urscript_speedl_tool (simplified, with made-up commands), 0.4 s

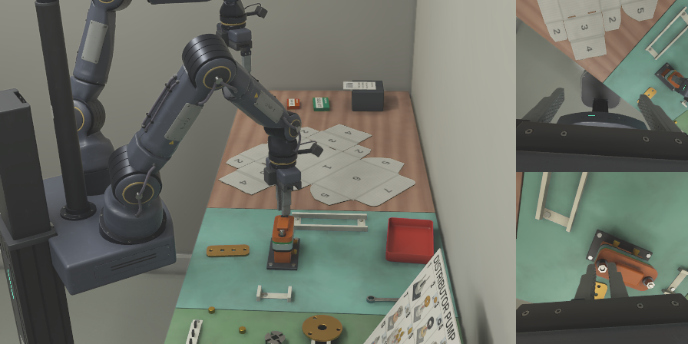R 36 941 1676, 0 100 0, 38 0 -93, 18. L -79 679 1950, 0 100 0, 49 0 -87, 110. Base. Camera 1911, -1 45 89, 100 3 0

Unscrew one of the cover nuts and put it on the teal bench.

right: speedl(in_tool([-0.001, -0.001, 0.001, 0.01, -0.01, 2.10]), a=5)
right: rq_move(214)
left: speedl(in_tool([0.000, 0.000, 0.000, 0.00, 0.00, 0.00]), a=5)
left: rq_move(0)
set_base([0.000, 0.000, 0.000])
